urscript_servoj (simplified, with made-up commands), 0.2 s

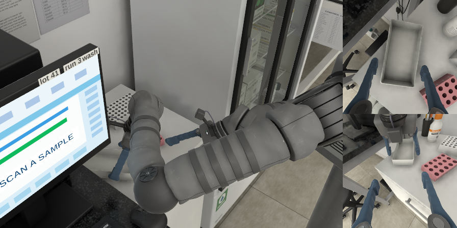R joints 34 -7 -78 87 25 -57 -138, 408 346 822, 39 74 -55, 88 -47 0, 124. L joints 35 65 -51 104 -164 96 55, 512 482 797, 25 28 -93, 75 -66 0, 124. Camera -259 829 1717, 62 -44 -66, -57 -82 2
right: servoj([0.6010, -0.1292, -1.3530, 1.5246, 0.4368, -0.9872, -2.4053])
right: rq_move(0)
left: servoj([0.6128, 1.1322, -0.8887, 1.8068, -2.8674, 1.6781, 0.9647])
left: rq_move(0)

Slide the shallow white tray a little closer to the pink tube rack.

left: servoj([0.6059, 1.1246, -0.9069, 1.7894, -2.8664, 1.6421, 0.9869])
